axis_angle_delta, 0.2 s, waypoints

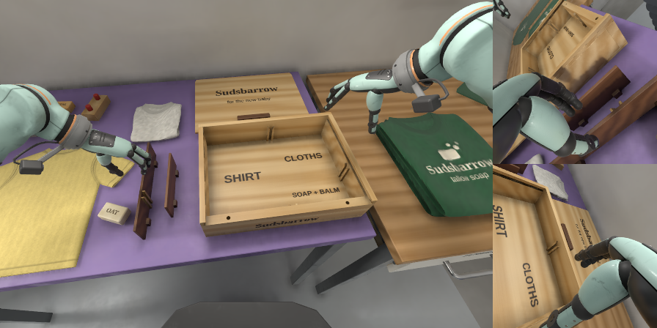R 500 -211 202, 0 0 -100, 71 70 0, 81, tips 13 -10 103, 18 89 104, 3 90 105. L 435 255 103, 0 1 -100, -19 98 1, 37, tips 13 -14 105, 18 -64 106, 4 -64 105. Base. Head 0 45. Camera 152 0 516, 59 0 -81, 0 -100 0

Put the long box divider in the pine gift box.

right position: 0.0 0.0 0.0; thumb: 0.0 0.0 0.0; index: 0.0 0.0 0.0; middle: 0.0 0.0 0.0
left position: 0.3 -0.7 -0.1; rotation: -0.02 0.00 -1.00 2.8; gripper: 3.7; thumb: 0.0 -0.1 0.0; index: 0.0 0.0 0.0; middle: 0.0 -0.1 0.0
head: 0.1 0.0
